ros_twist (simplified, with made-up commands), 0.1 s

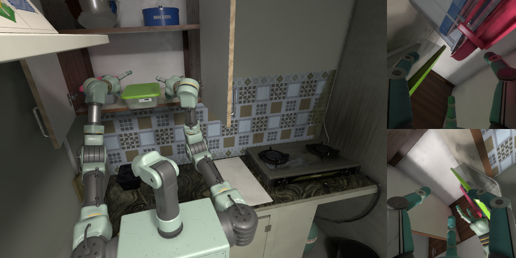R 610 -80 1649, 97 24 -9, -26 90 -36, 78, tips 0 -54 147, 39 22 146, -37 22 146. L 764 151 1650, 95 -31 -10, 32 87 38, 136, tips 0 76 147, 66 -38 147, -66 -38 147. Base. Camera -356 5 1864, 88 -19 -43, -23 -97 -4

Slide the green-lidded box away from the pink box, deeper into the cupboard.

right_twist: {linear: {x: -0.028, y: -0.035, z: -0.040}, angular: {x: 0.78, y: -0.11, z: -0.19}}
right_gripper: {position: 0.092}
right_thumb: {thumb_x: 0.000, thumb_y: 0.000, thumb_z: 0.000}
right_index: {index_x: 0.000, index_y: 0.000, index_z: 0.000}
right_middle: {middle_x: 0.000, middle_y: 0.000, middle_z: 0.000}
left_twist: {linear: {x: -0.006, y: -0.120, z: 0.004}, angular: {x: 0.00, y: 0.00, z: 0.00}}
left_gripper: {position: 0.137}
left_thumb: {thumb_x: 0.000, thumb_y: 0.000, thumb_z: 0.000}
left_index: {index_x: 0.000, index_y: 0.000, index_z: 0.000}
left_middle: {middle_x: 0.000, middle_y: 0.000, middle_z: 0.000}
cmd_vel: {linear: {x: 0.000, y: 0.000}, angular: {z: 0.00}}
